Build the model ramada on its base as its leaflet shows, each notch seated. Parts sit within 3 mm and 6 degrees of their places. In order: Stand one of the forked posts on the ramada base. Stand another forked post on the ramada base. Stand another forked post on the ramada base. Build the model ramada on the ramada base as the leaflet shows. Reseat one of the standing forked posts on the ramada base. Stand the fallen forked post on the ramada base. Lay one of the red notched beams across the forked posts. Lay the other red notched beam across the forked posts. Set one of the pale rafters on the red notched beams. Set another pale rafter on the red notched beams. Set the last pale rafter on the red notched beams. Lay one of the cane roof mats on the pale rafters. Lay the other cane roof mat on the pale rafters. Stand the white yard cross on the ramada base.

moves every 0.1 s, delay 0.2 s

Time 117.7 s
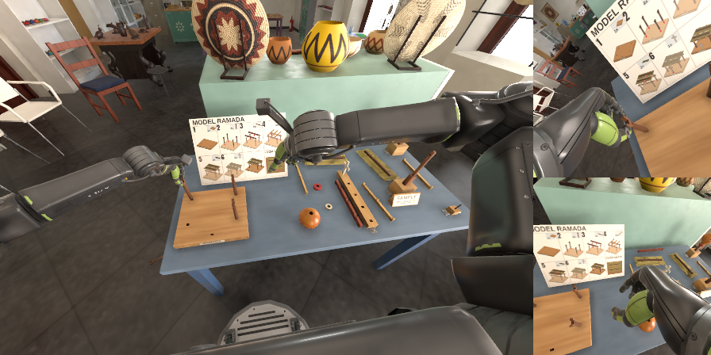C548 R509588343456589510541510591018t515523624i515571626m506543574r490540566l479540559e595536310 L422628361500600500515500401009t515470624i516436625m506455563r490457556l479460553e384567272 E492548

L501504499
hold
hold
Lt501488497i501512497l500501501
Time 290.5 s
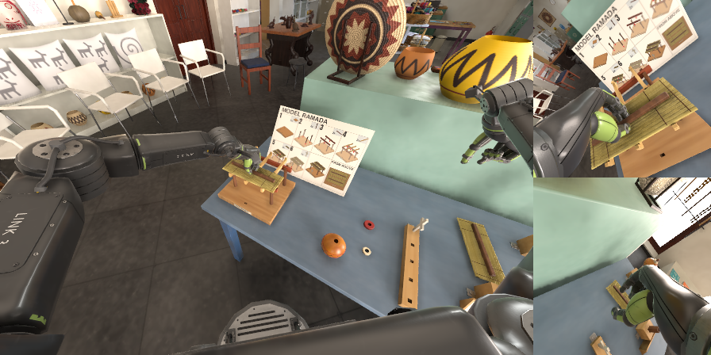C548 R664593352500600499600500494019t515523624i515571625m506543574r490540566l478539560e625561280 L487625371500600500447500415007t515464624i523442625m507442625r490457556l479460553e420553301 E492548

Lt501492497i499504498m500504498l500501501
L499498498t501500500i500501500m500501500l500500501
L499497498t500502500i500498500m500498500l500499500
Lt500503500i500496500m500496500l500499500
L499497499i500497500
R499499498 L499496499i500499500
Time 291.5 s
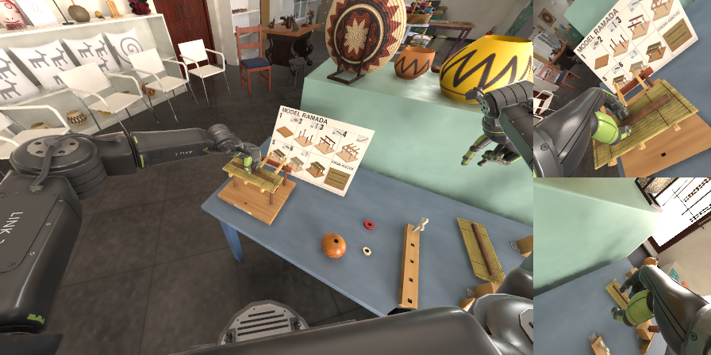C548 R665595351500600499600500493019t515523624i515571625m506543574r490540566l478539560e626561279 L487622371500600500447500415015t515468624i523438625m507438625r490458558l479460554e419552301 E492548

R517527474501506500500 L501478505498491497500r500500503l500500502
R519530471501507500500 L501486506497486496500r500500502l500500502
R520531469500507500500 L501490508498484494500r500500502
R520531470500507500500 L501492509498484494500
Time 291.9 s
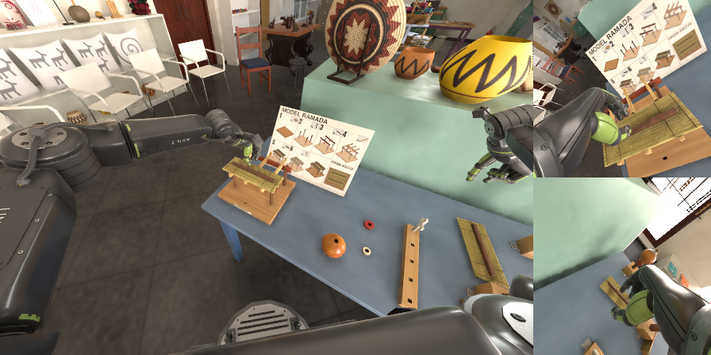C548 R672606341500600500599500485019t515523624i515571625m506543574r490540566l478539560e629561271 L488612373503600498456500410016t515468624i523438625m507438625r490459563l479461558e420547301 E492548

R519531470500507500500 L501494510498484494500
R520531470500507500500 L502495510499484494500r500501501
R520532469500507500500 L502496510499484494500
R520531469500507500500 L502496510499484494500
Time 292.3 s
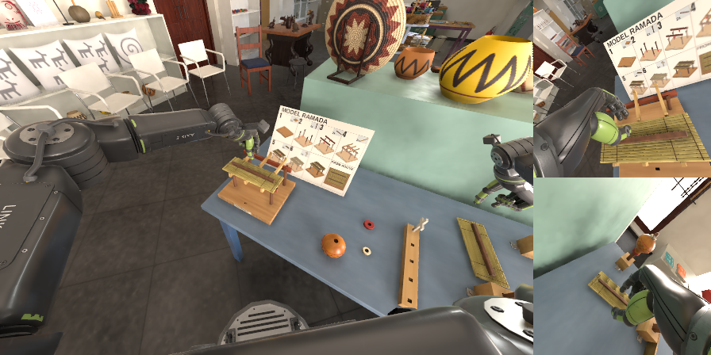C548 R681620329500600500597500475019t515523624i515571625m506543574r490540566l478539560e632559264 L489609378513599497479500402016t515468624i523437625m507438625r490459565l478461559e423546302 E492548

R519531470500507500500 L502497510500484494500
R518530471500507500500 L502498510500484494500
R514524476500505500500 L501499508500487495500
R510516483500504499500 L501499505501491497500
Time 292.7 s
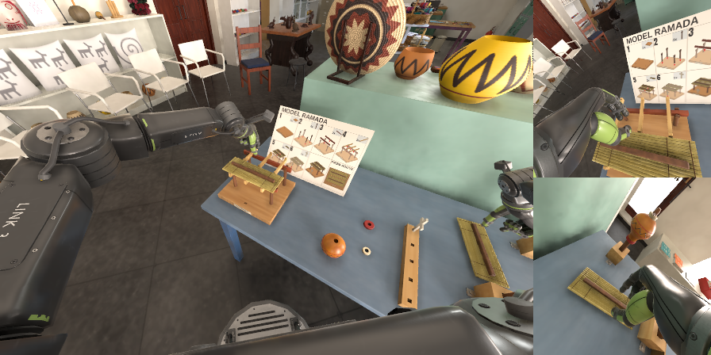C548 R690635316500600500594500465019t515523624i515571625m506543574r490540566l478539560e632559261 L491608383522598500504499400016t515468624i523437625m507438625r490460566l478461559e427547304 E492548

R505507490 L500499502501495499500
hold
hold
R499498499
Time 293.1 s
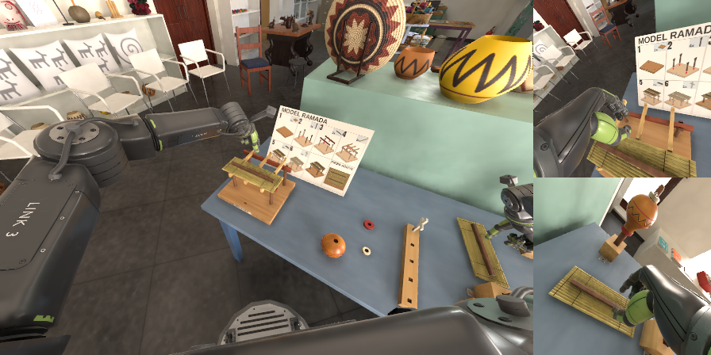C548 R695641310500600500592499460019t515523624i515571625m506543574r490540566l478539560e632561262 L492608386526597504516500401016t515468624i523437625m507438625r490460566l478461559e430547304 E492548

hold
Rt500497501i501505501m500500504
Rt500486502i502515502m499504521
Rt500474501i504526501m499525543
Rt500470498i504525499m499549544
Rt501478496i506519497m501558528
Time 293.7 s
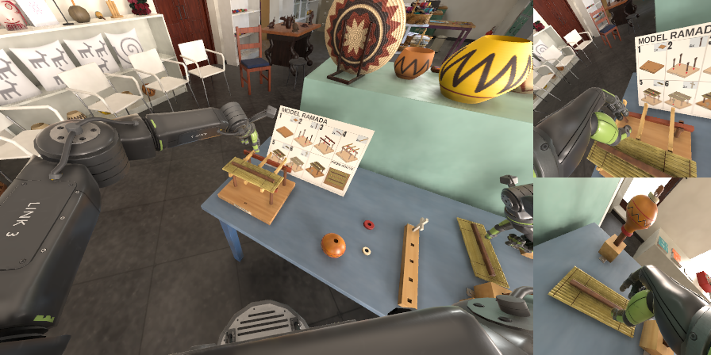C548 R695641310501600500592499460026t515519626i516577627m506543581r490540566l478539560e632562262 L492608386525597504516500401016t515468624i523437625m507438625r490460566l478461559e430547304 E492548

Ri505510497m501537508
Rm501519501
Rt500498500m501507500
hold
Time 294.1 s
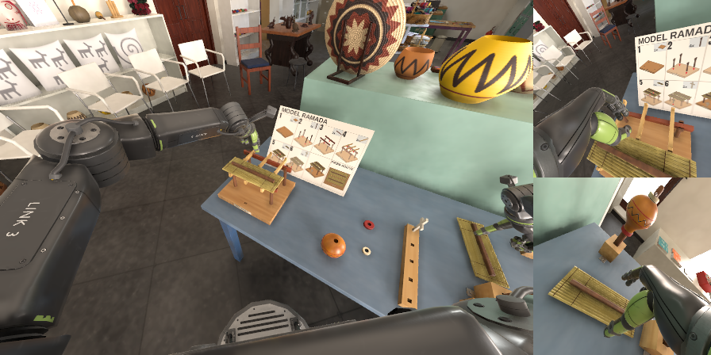C548 R695641310501600500592499460096t515489623i522604625m506600626r490540566l478539560e632562262 L492608386525597504516500401016t515468624i523437625m507438625r490460566l478461559e430547304 E492548

Rt500508502i500494502m500496500
R498499499t500517502i500484502m500488500
R498499499501500501500i500485501
Rt500511500i500490500m500489500
